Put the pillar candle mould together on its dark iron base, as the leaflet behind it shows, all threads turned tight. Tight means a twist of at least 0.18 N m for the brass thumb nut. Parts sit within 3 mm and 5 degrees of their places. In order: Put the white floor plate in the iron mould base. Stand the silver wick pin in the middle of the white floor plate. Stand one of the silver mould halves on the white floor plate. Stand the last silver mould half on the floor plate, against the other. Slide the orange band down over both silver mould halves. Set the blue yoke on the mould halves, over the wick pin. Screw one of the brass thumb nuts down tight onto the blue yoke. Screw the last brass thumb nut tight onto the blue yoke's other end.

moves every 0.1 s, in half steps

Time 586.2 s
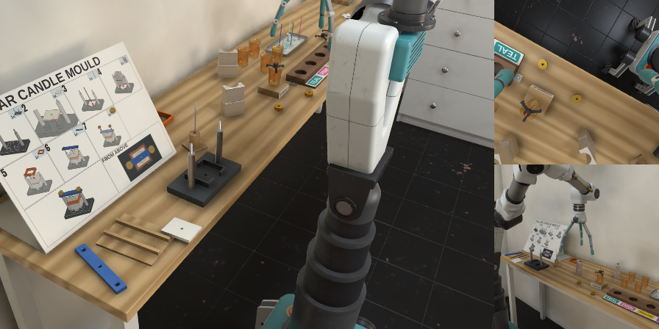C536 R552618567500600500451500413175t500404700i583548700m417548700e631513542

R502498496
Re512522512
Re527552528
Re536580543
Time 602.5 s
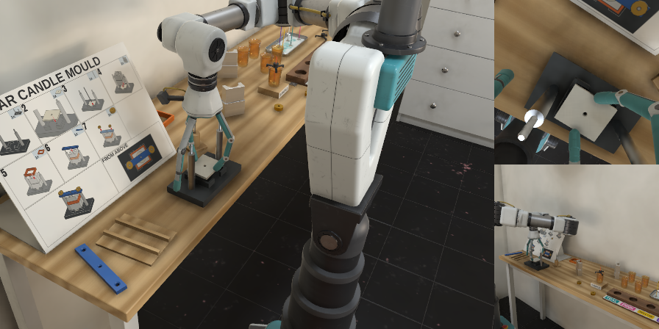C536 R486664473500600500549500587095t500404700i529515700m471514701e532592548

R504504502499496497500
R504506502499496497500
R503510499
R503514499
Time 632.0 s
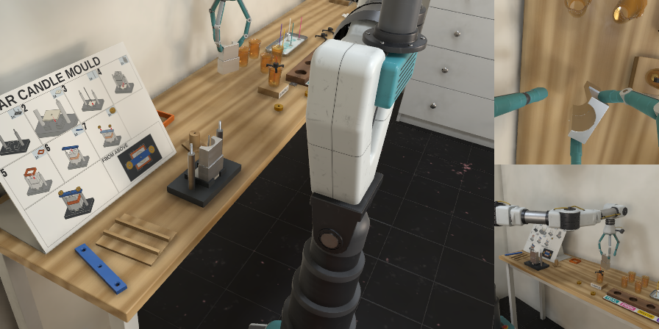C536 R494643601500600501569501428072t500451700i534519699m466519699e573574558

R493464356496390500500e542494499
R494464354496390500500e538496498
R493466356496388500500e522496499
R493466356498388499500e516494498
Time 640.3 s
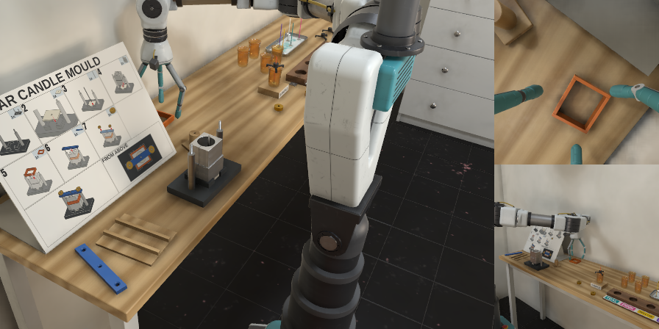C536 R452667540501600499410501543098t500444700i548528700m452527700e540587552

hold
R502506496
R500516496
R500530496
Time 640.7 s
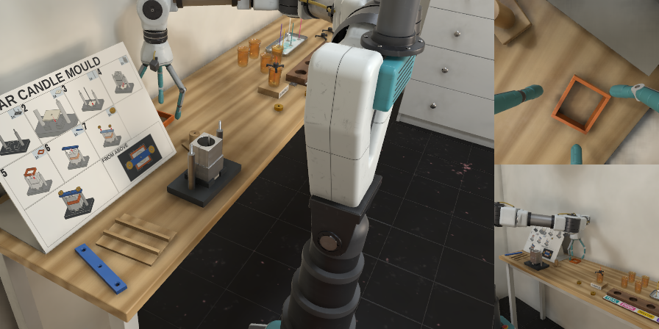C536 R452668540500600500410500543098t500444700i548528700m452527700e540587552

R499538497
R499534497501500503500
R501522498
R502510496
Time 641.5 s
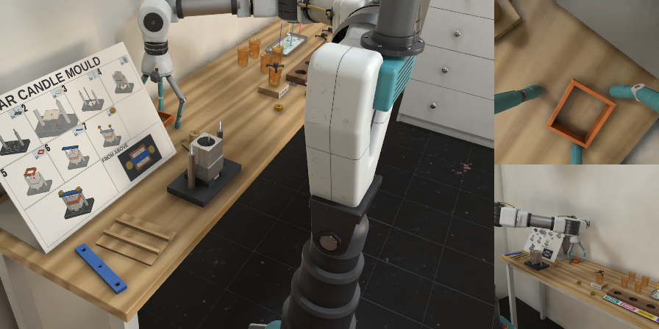C536 R452675540500600500410500543098t500444700i548528700m452527700e540590552

R501496498t500513500i491495500m509495500
Rt500520500
Rt500519500
Rt500514500i497498500m503499500
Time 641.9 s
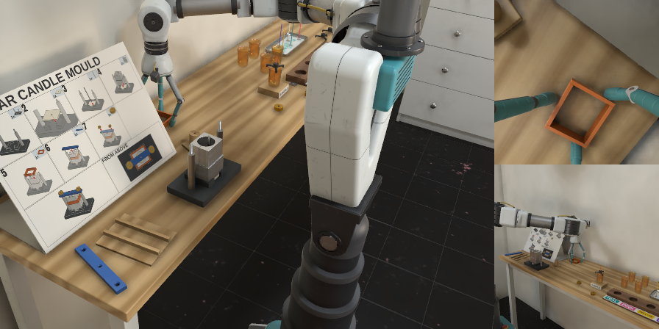C536 R452675540500600500410500543073t500465700i541523700m459523700e540590552

Ri495497500m505498500
Ri493497500m507498500
Rt500505499i492496499m509497499
Rt500507499i490495499m510496499
Rt500509498i489495498m511496498
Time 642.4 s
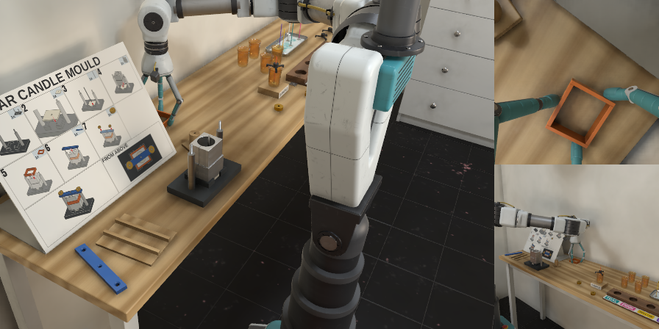C536 R452675540500600500410500543069t500470700i540523700m460523700e540590552

Rt500510498i488495498m512495498
hold
hold
R502486496
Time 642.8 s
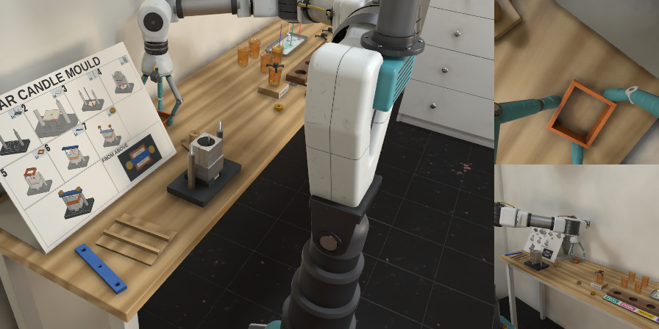C536 R452675540500600500410500543068t500472700i540524700m460524700e540590552

R502474496
R502450496
R504434495
R519422487
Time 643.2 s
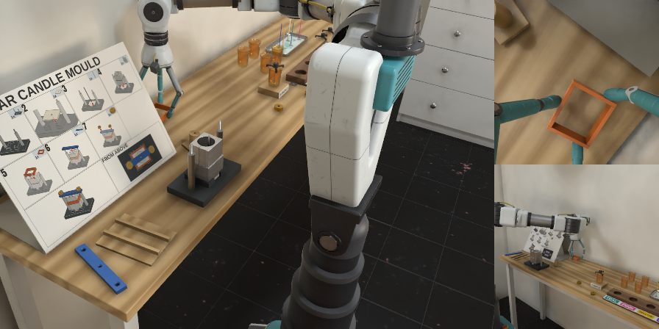C536 R452667539500600500410500543068t500472700i540524700m460524700e540588552

R538420475499500502500e537464515
R565428459499502502500
R585436444498504504500
R598444430498504504500
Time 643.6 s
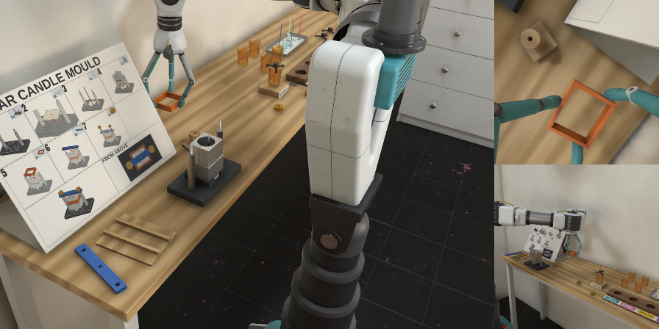C536 R463656533498600500410498544068t500472700i540524700m460524700e549582555

R598446424498504504500
R593444415498504505500
R588444408498504504500
R579444399497504503500
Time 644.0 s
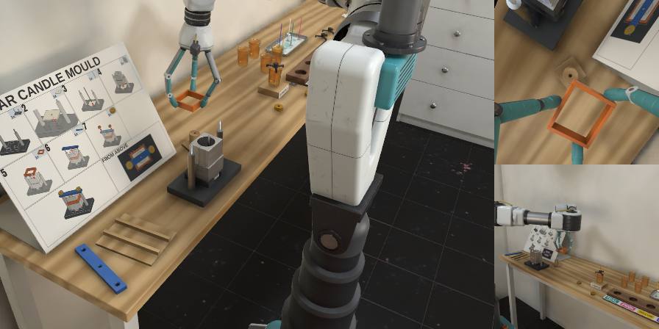C536 R478647519494600499411495546068t500472700i540524700m460524700e561579558

R568444393497504503500
R554444386496504505500e502480501
R545446382498504505500e477478496
R535454375498506504500e454476495
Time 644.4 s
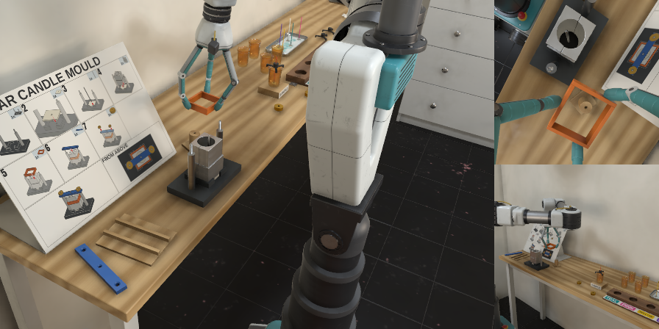C536 R487638500491600498413493548068t500472700i540524700m460524700e562576558

R527464372498504504500
R520480379497504503500
R513498394497504503500
R509524423
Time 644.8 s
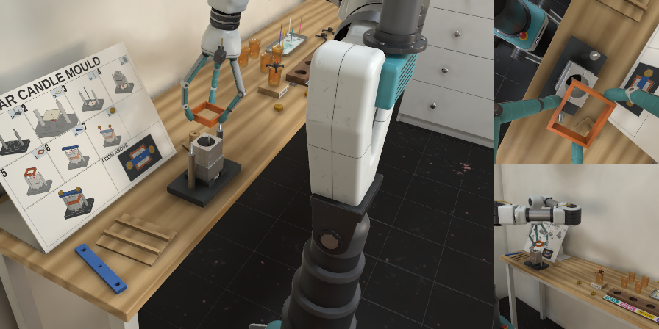C536 R490635480489599498414491551068t500472700i540524700m460524700e548574555

R506544452
R504548476499500502500
R502538490
R502522495
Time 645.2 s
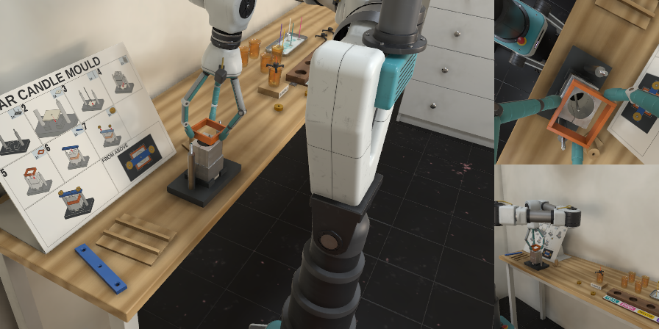C536 R491643476488599497414491551068t500472700i540524700m460524700e544577554

hold
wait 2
R501500498
R501504498
R503506499
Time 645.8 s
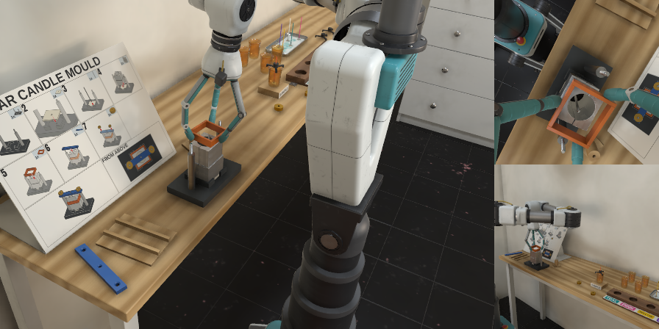C536 R491644476488599497414491551068t500472700i540524700m460524700e544578554

R503508497
R503508497
R502508496
R499506497
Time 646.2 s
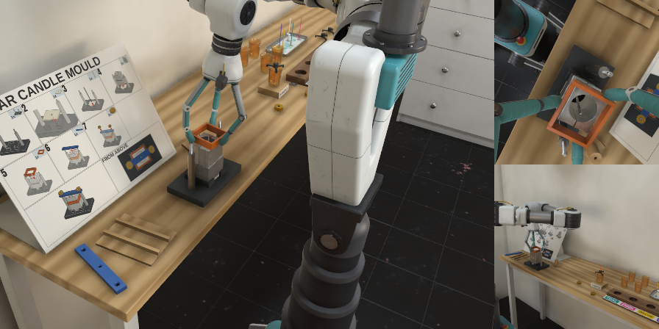C536 R491645476488599497414491551068t500472700i540524700m460524700e545579554

R498506499
R496502498
R496500500
R494498499497498497500
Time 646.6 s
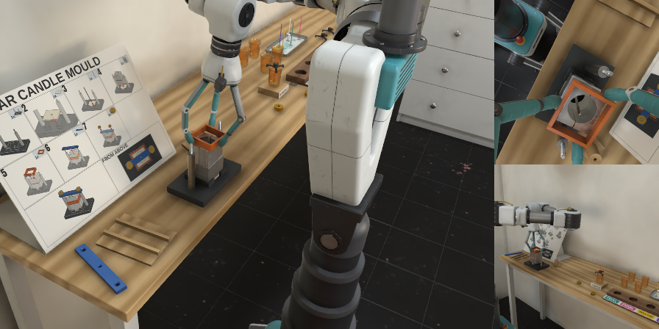C536 R491647476488599497414491551068t500472700i540524700m460524700e544580554

R494498499496498494500
R496500500493500490500
R496500500494500489500
R496500498495500491500
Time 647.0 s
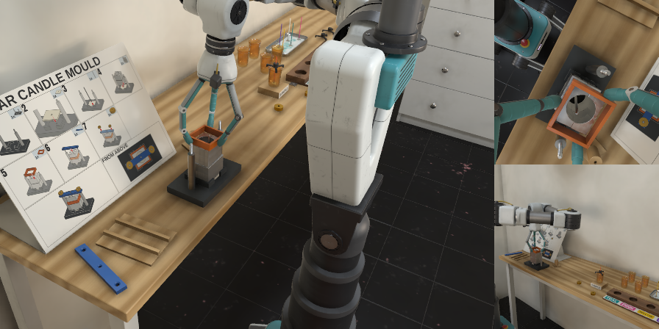C536 R490647477493600494414497551068t500472700i540524700m460524700e545581554

R495498496t500499500i498498500m502497500
R496498494499500497500i497497500m502495500
R497498492501500498500t500499500i495496500m504494500
R499500493503500497500t500502499i493496499m506494499
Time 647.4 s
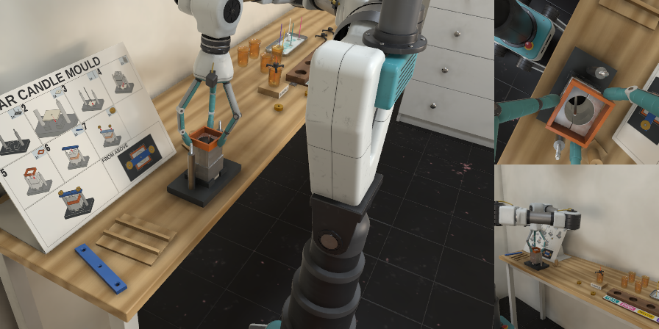C536 R489647476495600492414500550069t500469700i540522700m459521700e543581554

R499500493509500495500t500504499i492496499m508496499
R499500493511500494500t500506499i491497499m510498499
R498502490511500494500
R499504493509500495500
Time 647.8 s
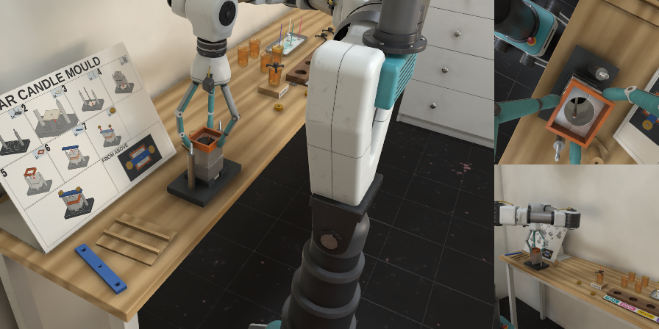C536 R489648476498600498414500550068t500470700i540522700m460521700e538580552

R500504496t500502500i499500500m502501500
R502504496t500503500i498500500m503502500
R501504498i496500500m505502500
Rt500504499i494499499m507501499
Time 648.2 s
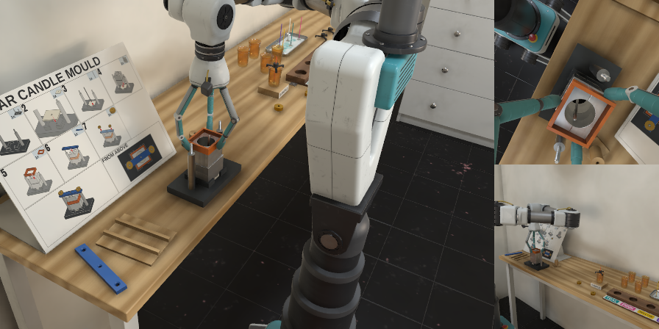C536 R489649476500600500414500550069t500471700i541523700m460524700e536581551

R501502498t500504499i492498499m508499499
Ri491496498m509497498
hold
hold
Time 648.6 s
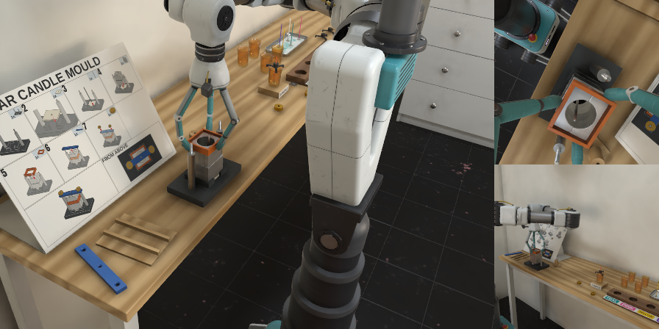C536 R489649476500600500414500550068t500472699i540523699m460524699e536581551

R502504496
R502512496
R503524497502500501500
R503534497e509512504
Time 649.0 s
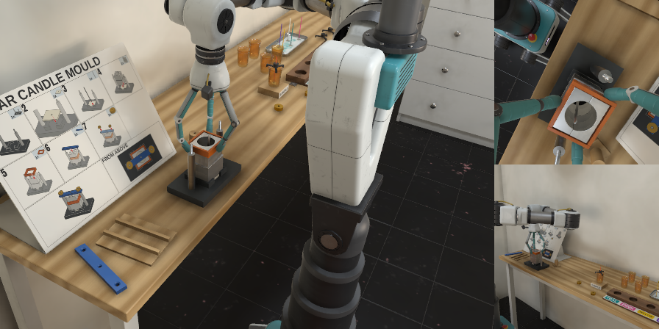C536 R489651476500600500414500550068t500472699i540523699m461524699e536582551

R504538495502502501500
R502534495
R502524496
R502514496
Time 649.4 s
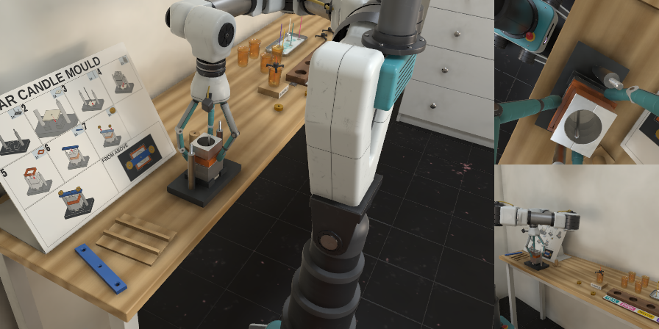C536 R490657476499600501414499551068t500472699i541523699m461524699e536584551

hold
hold
hold
Rt500499500i498499500m501498500
R501494498t500499500i499500500m500499500
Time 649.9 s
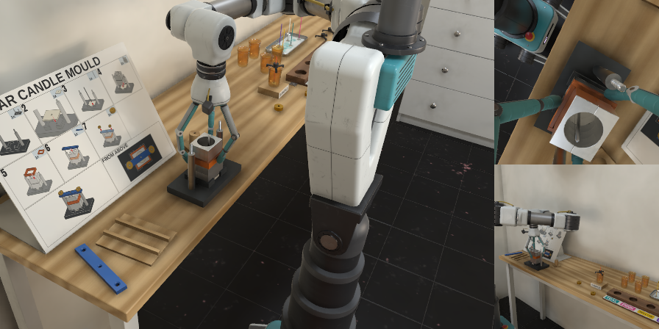C536 R490658476499600500414499551069t500472699i541524699m460524699e536585551

R501484498i501500500m500501500
R501468498t500499500i501500500m500501500
R502442496t500498500i501501500m499501500
R500418496t500497500i502502500m498501500
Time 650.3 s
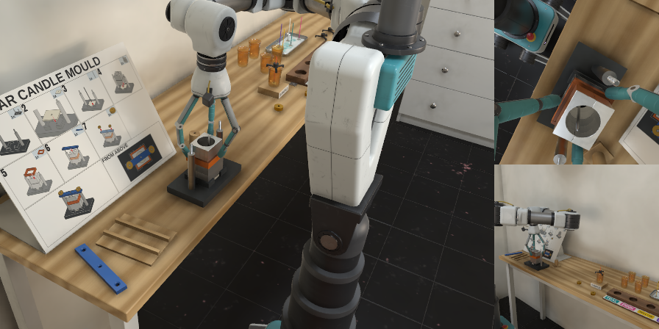C536 R490652476499600500414499551072t500469699i542524699m459525699e536583551

R497402492502502501500t500492500i505503500m495503500
R491402485500508500500t500486500m495502500
R481420465500524500500t500487500i502501500m497501500
R465444442500540500500i499499500m500499500e433464468
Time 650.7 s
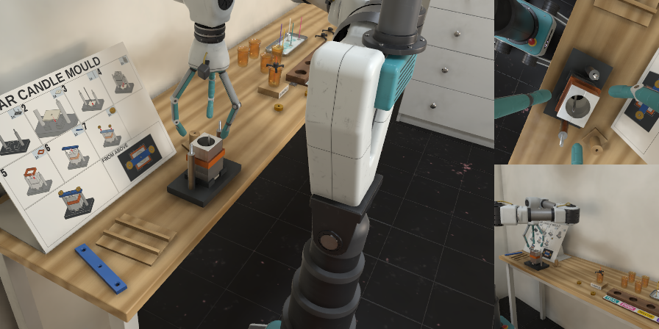C536 R488637473499600500418499558088t500455699i546527699m454527699e532575550

R447474414500558500500i497499500m502498500e402474445
R433496397500572500500i496498500m504497500
R427514386498580499500i496498500m504497500
R427526386497582501500i496498500m504498500
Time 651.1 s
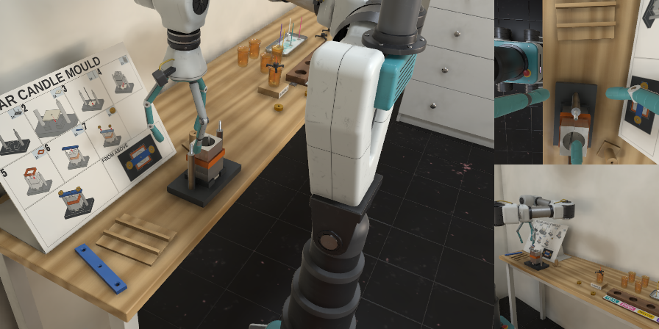C536 R477637456500600501448499586083t500454699i542524699m458524699e514572538

R430540389499580502500
R432552394499576502500
R433562395499574502500
R433566397499574502500
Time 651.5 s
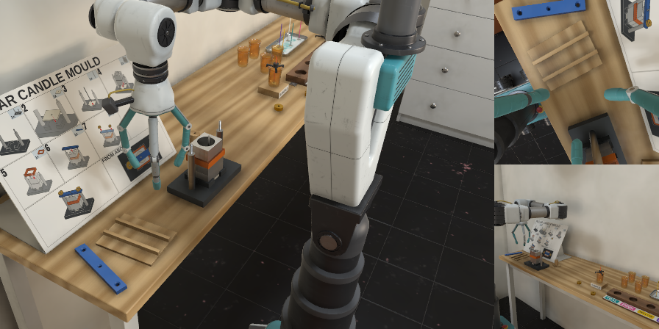C536 R465646438500600501491499600080t500454699i540524699m460523699e497576522

R435568396499574502500
R435566396499574502500
R435566396499574502500
R434566398499574502500
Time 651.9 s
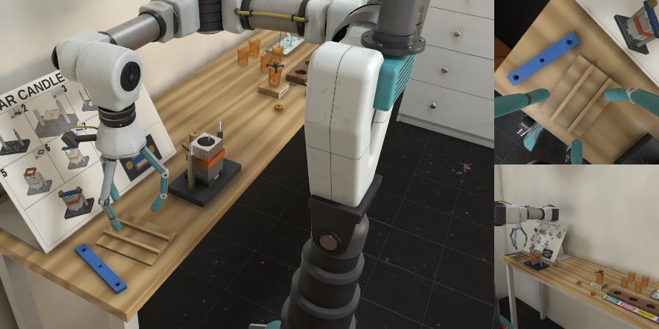C536 R453657421501600501534499594080t500454699i540524699m460523699e487583505

R437566401499572502500
R441560407499566502500
R454548427499552502500
R468532446499538502500
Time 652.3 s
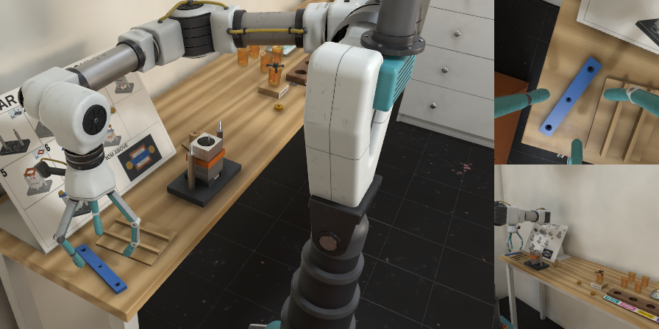C536 R444667406501600500565499576080t500454699i540524699m460523699e481589488

R483518470
hold
R500502496499502502500
R501498498
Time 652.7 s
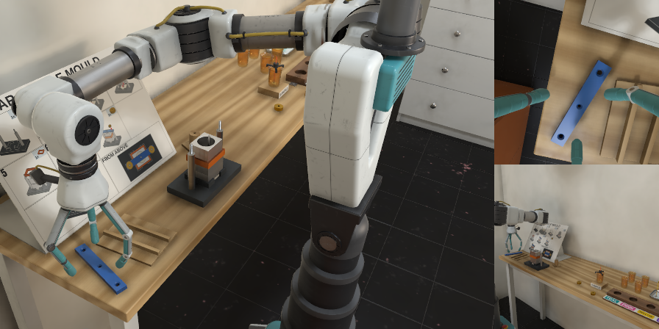C536 R442669404500600500570500571080t500454699i540524699m460523699e480591484

hold
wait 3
R502498501
hold
hold
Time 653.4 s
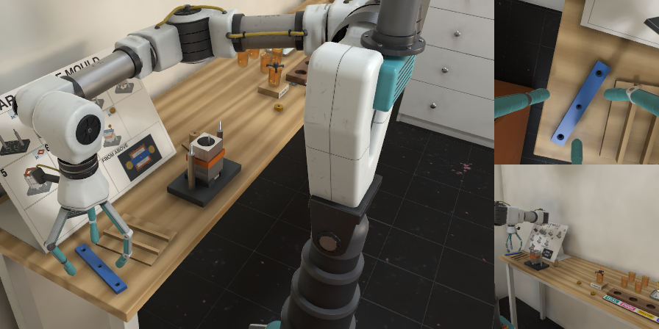C536 R442669404500600500570500571080t500454699i540524699m460523699e480591485

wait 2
R503506499
R503516499
R504528500
R503532499
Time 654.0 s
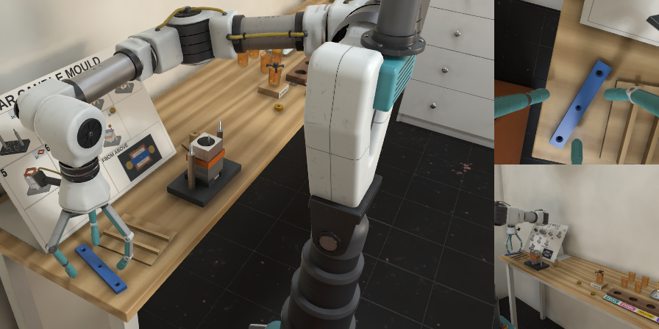C536 R442671404500600500570500571080t500454699i540524699m460523699e480592485

R503528499
R503518499502498501500
R503510499
hold
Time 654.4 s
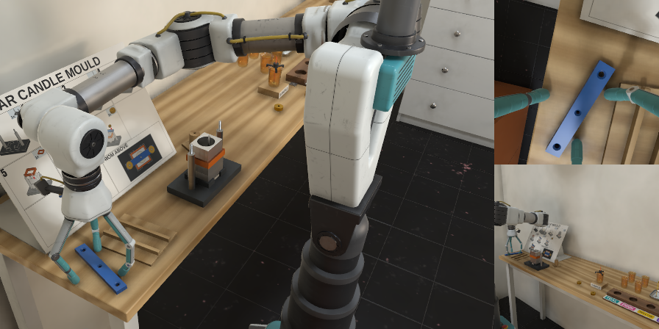C536 R442675404500600500570500572080t500454699i540524699m460523699e481594484

R501500498500500500500
hold
hold
Rt500509500i491495500m509495500
Rt500506502
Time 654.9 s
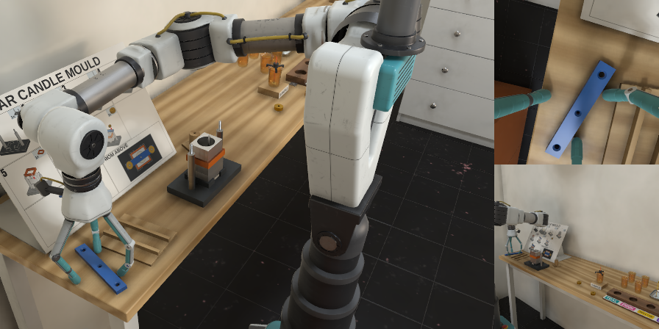C536 R442675404500600500570500572070t500459700i536521699m465521699e481594484

Rt500506502i491495501m508495501
Rt500506501i495497500m504497500
Rt500507501i497498500m503498500
Rt500507501
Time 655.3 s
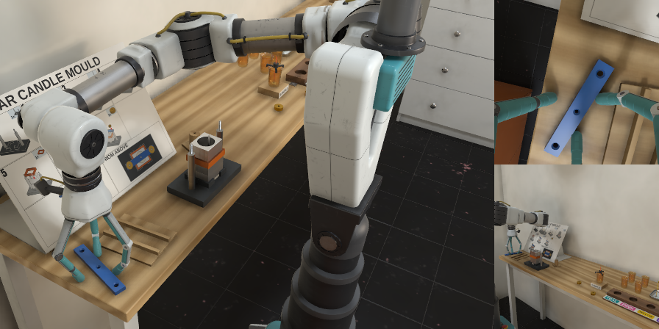C536 R442675404500600500570500572057t500464701i529517699m470517699e481594484

Rt500507501
Rt500509500
hold
hold
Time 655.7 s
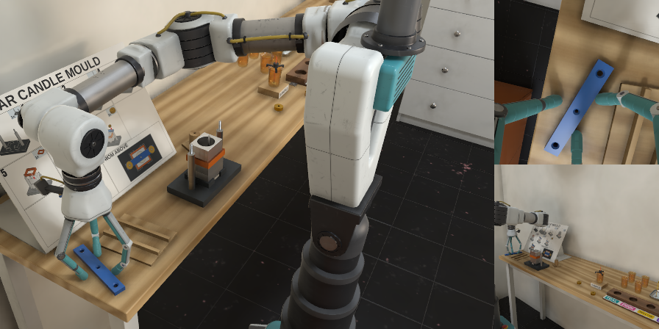C536 R442675404500600500570501572051t500472702i529517699m471517699e481594484

Rt500502500
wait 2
R503502499
R501500498
hold
Rt500502500
R503500499t500504500
Rt500505500
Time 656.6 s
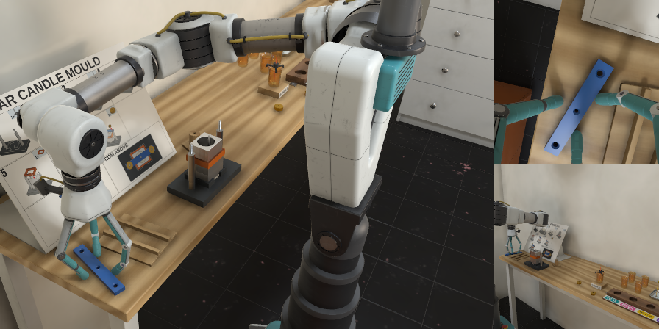C536 R442675404500600500570500572050t500473702i529517699m471517699e481594484

Rt500505500
Rt500504500
Rt500512498
Rt500512497
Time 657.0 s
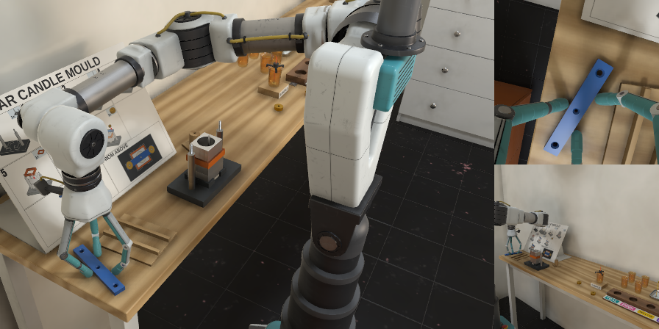C536 R442675404500600500570500572043t500484701i529517699m471517699e481594484

hold
Rt500506498i500499500
Rt500506498i500497500m500498500
Ri500496500m500496500
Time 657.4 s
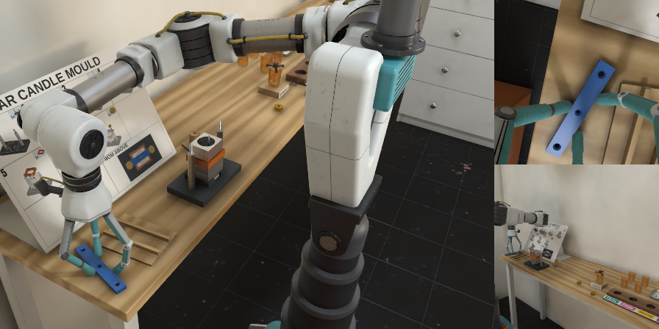C536 R442675404500600500570500572042t500487700i529518700m471518699e481594484

Ri500494500m499494501
Ri499493500m499493500
Ri499492500m500493500
hold
hold
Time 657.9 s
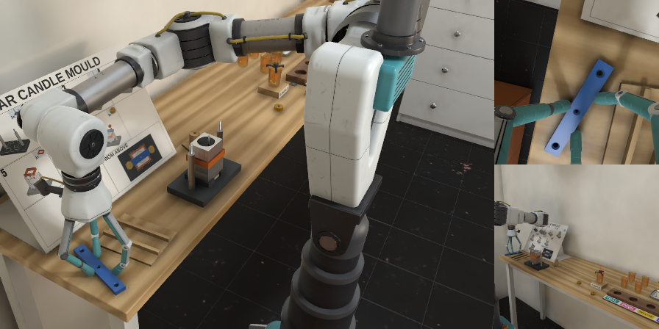C536 R442675404500600500570500572041t500485700i529515700m471516700e481594484

R501488498
R502474501500502500500
R510454511500508500500
R522438530500516500500
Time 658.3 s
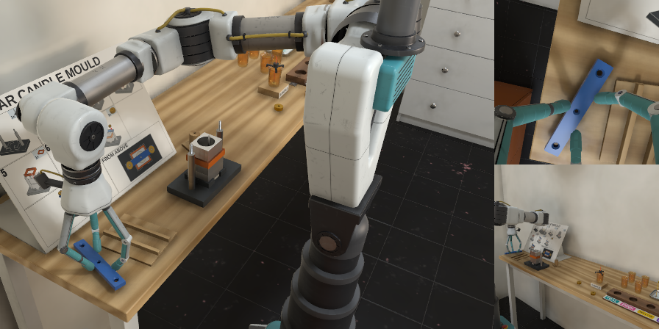C536 R443671405500600500571500570041t500485700i529515700m471516700e480592485

R537428554500526500500
R550426578498536499500
R563428594499544497500
R568430601499550497500
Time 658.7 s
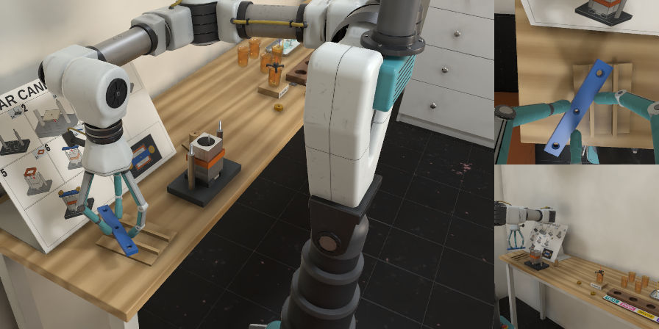C536 R451659418500600499584500553041t500485700i529515700m471516700e484587499

R569432604502550496500
R567432603502552496500
R567432603502550496500
R568432601502552496500
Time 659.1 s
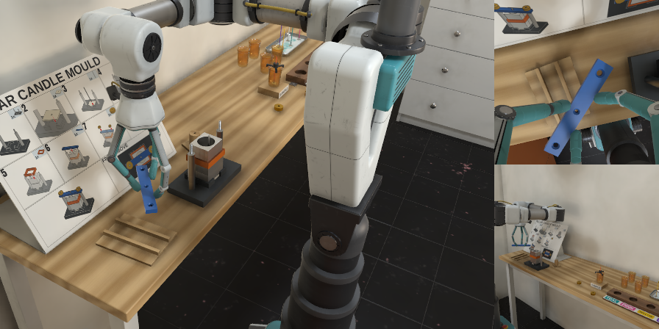C536 R463647436501600499597500526041t500485700i529515700m471516700e494582517

R570434602502550496500
R570438602502552496500
R570444607502552496500
R572454607502554496500
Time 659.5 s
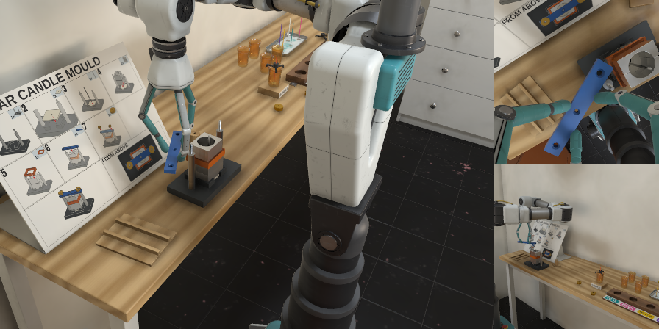C536 R473638452501600499600499499041t500485700i529515700m471516700e508577533

R573466610502554496500
R572478607502552496500
R562496592502546496500
R547514570503536497500
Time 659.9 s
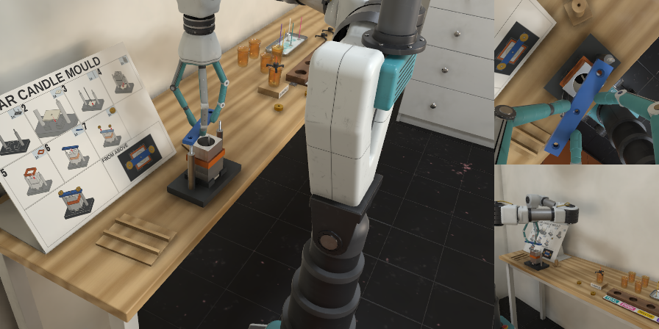C536 R485634471502600498595497469041t500485700i529515700m471516700e528576547

R528526539503522497500
R514526517
R505518502
hold
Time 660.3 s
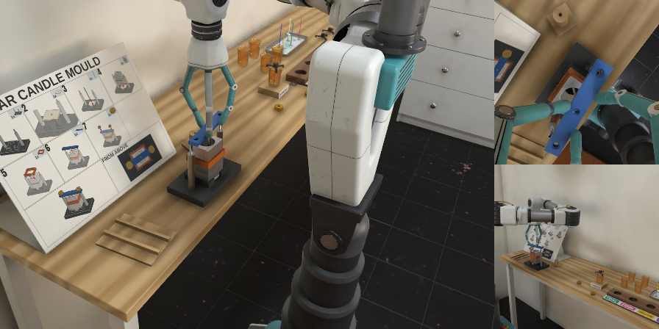C536 R489639476503600499591497460041t500485700i529515700m471516700e534578550

hold
hold
R499498497
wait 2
R500498496
R500500496498502499500
hold
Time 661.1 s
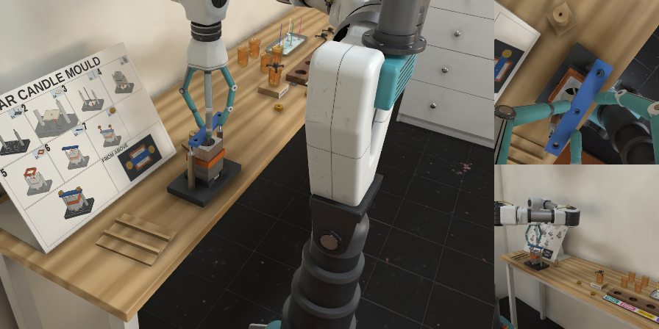C536 R489639476503600499591497460041t500485700i529515700m471516700e534578550

R502502496496502500500
R502502496494502504500
R503504499491500505500
R502506501490500507500
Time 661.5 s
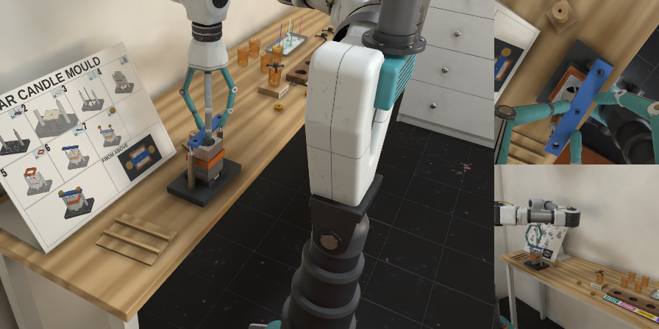C536 R489640476502600496591496459041t500485700i529515700m471516700e537579551

R503508503489500506500
R503508503487500505500
R503508503486500507500
R503508503486500507500
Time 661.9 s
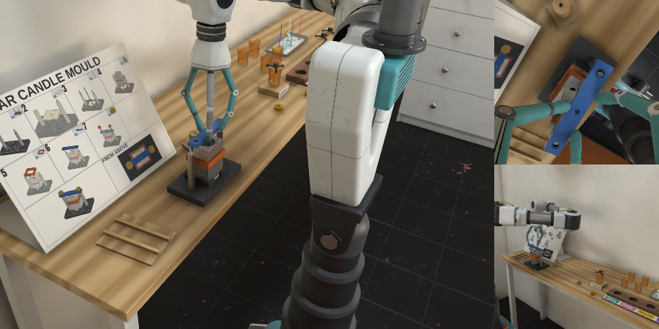C536 R489641476499599488591496459041t500485700i529515700m471516700e544582554

R504506502486502507500
R504506502489502506500
R499504502492506503500
R497502501495508502500
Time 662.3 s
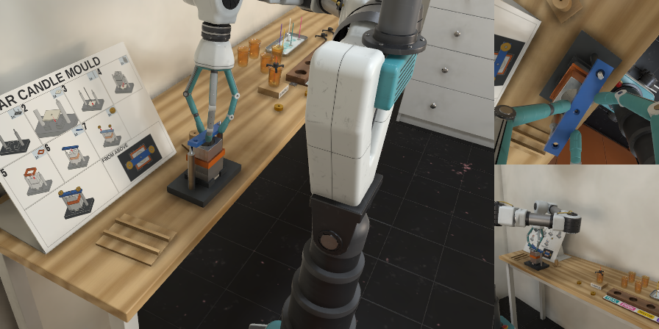C536 R489643477496598482591496459041t500485700i529515700m471515700e551584555

R496498498498512499500
R496498498500512500500
R496496498502510501500
R496498498502508501500
